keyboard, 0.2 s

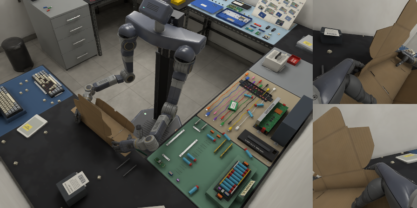R -421 1262 973, 43 42 -80, -72 -38 -58, 96, tips 19 -9 123, 21 103 125, 4 105 125, -12 106 122, -28 104 102. L -174 1244 804, -37 61 70, 87 -4 50, 95, tips 15 8 124, 21 -102 125, 4 -102 126, -12 -102 122, -28 -102 104. Base. Camera 2075, 2 75 66, 100 -3 0

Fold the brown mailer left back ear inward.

R> thumb 1 1 1 index 1 1 -1 L> d3 f1 w20 k3 e6 l1
